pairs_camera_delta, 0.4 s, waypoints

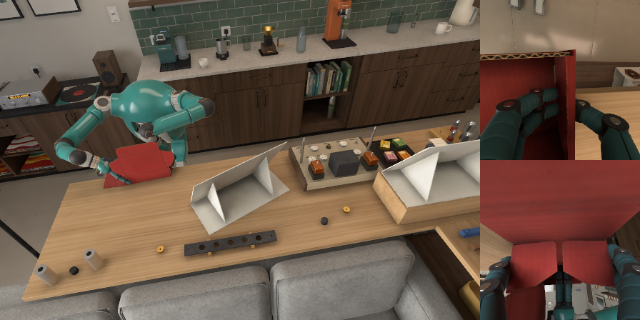R -563 60 1389, 79 31 53, -22 -66 72, 123, tips 0 -70 147, 12 69 148, -12 71 147. L -365 24 1416, 25 67 70, 96 -27 -8, 4, tips 0 13 144, 12 -9 144, -12 -7 144. Base. Camera 1854, -7 -73 -68

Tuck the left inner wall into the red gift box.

R: position x=+1 y=+0 z=+0 rotation rx=+0.0 ry=-0.2 rz=+0.0 grip=-14 thumb thumb_x=+0 thumb_y=+8 thumb_z=+2 index index_x=+0 index_y=-6 index_z=+1 middle middle_x=+0 middle_y=-6 middle_z=+2 | L: position x=+0 y=-9 z=-10 rotation rx=-1.5 ry=-5.2 rz=+5.8 grip=+7 thumb thumb_x=+0 thumb_y=+4 thumb_z=+1 index index_x=+0 index_y=-4 index_z=+0 middle middle_x=+0 middle_y=-3 middle_z=+0 | base forward=+0 left=+0 turn_left=+0.0
